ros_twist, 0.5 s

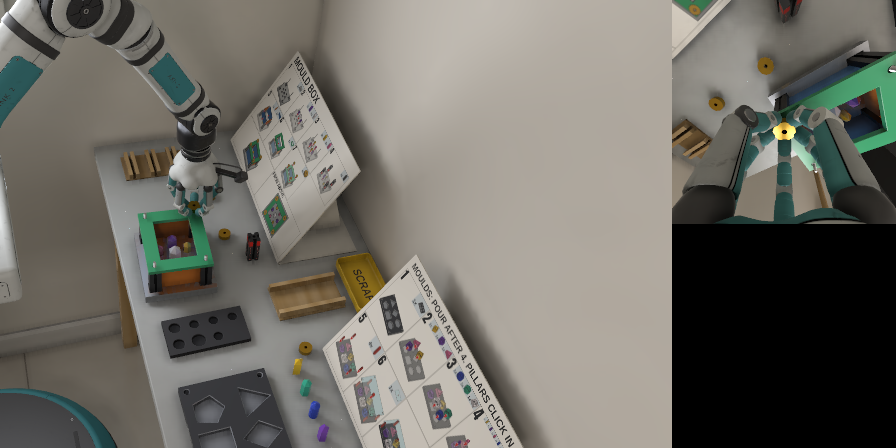R 525 183 111, 0 0 -100, -100 -3 0, 22, tips 0 -18 146, 18 -6 147, 12 16 147, -10 15 146, -18 -5 147. Base. Camera 204 -952 1335, 36 60 -72, 92 -36 15

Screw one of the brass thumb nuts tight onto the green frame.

twist: {linear: {x: 0.001, y: -0.001, z: -0.008}, angular: {x: 0.00, y: 0.00, z: 0.00}}
gripper: {position: 0.007}
thumb: {thumb_x: 0.000, thumb_y: 0.000, thumb_z: 0.000}
index: {index_x: 0.000, index_y: 0.000, index_z: 0.000}
middle: {middle_x: 0.000, middle_y: 0.000, middle_z: 0.000}
ring: {ring_x: -0.003, ring_y: -0.001, ring_z: 0.000}
little: {little_x: 0.000, little_y: 0.000, little_z: 0.000}
cmd_vel: {linear: {x: 0.000, y: 0.000}, angular: {z: 0.000}}
